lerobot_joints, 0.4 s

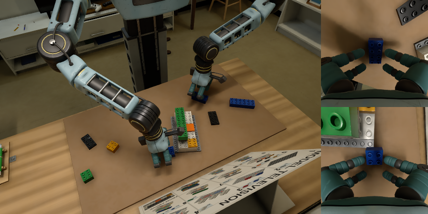R joints 63 36 -88 73 -100 61 -126, 536 -170 16, 6 20 -98, 95 -30 0, 33, tips 19 -25 109, 19 25 109, -19 25 109, -19 -25 109. L joints 70 32 -105 111 -116 73 32, 353 72 36, 0 0 -100, 60 -80 0, 36, tips 19 26 111, 19 -26 110, -19 -26 110, -19 26 110. Torso joints 739. Base. Camera 879 -294 682, -62 22 -75, 39 92 -5
{"right_j1.pos": 63.0, "right_j2.pos": 36.1, "right_j3.pos": -87.7, "right_j4.pos": 73.2, "right_j5.pos": -100.0, "right_j6.pos": 60.6, "right_j7.pos": -126.1, "right_grip.pos": 30, "right_thumb_x.pos": 18.5, "right_thumb_y.pos": -24.8, "right_thumb_z.pos": 109.2, "right_index_x.pos": 18.6, "right_index_y.pos": 24.8, "right_index_z.pos": 109.0, "right_middle_x.pos": -18.6, "right_middle_y.pos": 24.9, "right_middle_z.pos": 109.1, "right_ring_x.pos": -18.6, "right_ring_y.pos": -24.8, "right_ring_z.pos": 109.4, "left_j1.pos": 69.7, "left_j2.pos": 31.9, "left_j3.pos": -104.6, "left_j4.pos": 110.6, "left_j5.pos": -116.2, "left_j6.pos": 73.5, "left_j7.pos": 31.9, "left_grip.pos": 32, "left_thumb_x.pos": 18.6, "left_thumb_y.pos": 26.2, "left_thumb_z.pos": 110.6, "left_index_x.pos": 18.6, "left_index_y.pos": -25.7, "left_index_z.pos": 110.0, "left_middle_x.pos": -18.6, "left_middle_y.pos": -25.7, "left_middle_z.pos": 110.0, "left_ring_x.pos": -18.6, "left_ring_y.pos": 25.6, "left_ring_z.pos": 109.9, "t1.pos": 739.5, "forward.pos": 0.0, "left.pos": 0.0, "turn_left.pos": 0.0}

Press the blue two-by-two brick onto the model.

{"right_j1.pos": 63.0, "right_j2.pos": 35.6, "right_j3.pos": -87.9, "right_j4.pos": 72.6, "right_j5.pos": -100.3, "right_j6.pos": 60.6, "right_j7.pos": -126.6, "right_grip.pos": 9, "right_thumb_x.pos": 18.5, "right_thumb_y.pos": -12.8, "right_thumb_z.pos": 109.2, "right_index_x.pos": 18.6, "right_index_y.pos": 12.8, "right_index_z.pos": 109.0, "right_middle_x.pos": -18.6, "right_middle_y.pos": 12.9, "right_middle_z.pos": 109.1, "right_ring_x.pos": -18.6, "right_ring_y.pos": -12.8, "right_ring_z.pos": 109.4, "left_j1.pos": 69.6, "left_j2.pos": 31.8, "left_j3.pos": -104.6, "left_j4.pos": 110.6, "left_j5.pos": -116.2, "left_j6.pos": 73.5, "left_j7.pos": 32.0, "left_grip.pos": 32, "left_thumb_x.pos": 18.6, "left_thumb_y.pos": 26.3, "left_thumb_z.pos": 110.7, "left_index_x.pos": 18.6, "left_index_y.pos": -26.4, "left_index_z.pos": 109.9, "left_middle_x.pos": -18.6, "left_middle_y.pos": -26.4, "left_middle_z.pos": 109.9, "left_ring_x.pos": -18.6, "left_ring_y.pos": 26.2, "left_ring_z.pos": 109.8, "t1.pos": 739.5, "forward.pos": 0.0, "left.pos": 0.0, "turn_left.pos": 0.0}
